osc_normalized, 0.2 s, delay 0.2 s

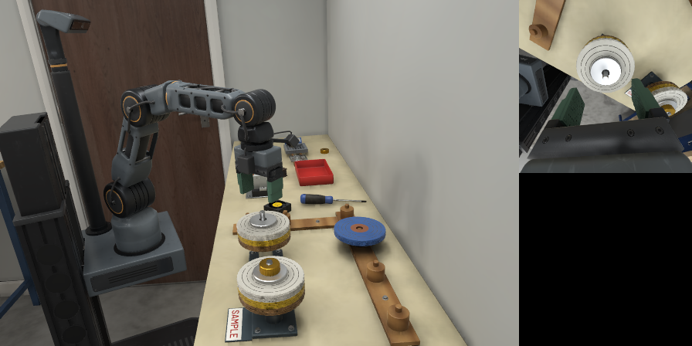R 333 -401 191, 0 0 -100, 43 -90 0, 76. Base. Camera 55 -1161 535, 32 88 -35, 93 -37 -8

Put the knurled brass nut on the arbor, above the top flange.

[0.000, 0.000, 0.000, 0.000, 0.000, 0.000, -0.62, -0.001, 0.000, 0.006]
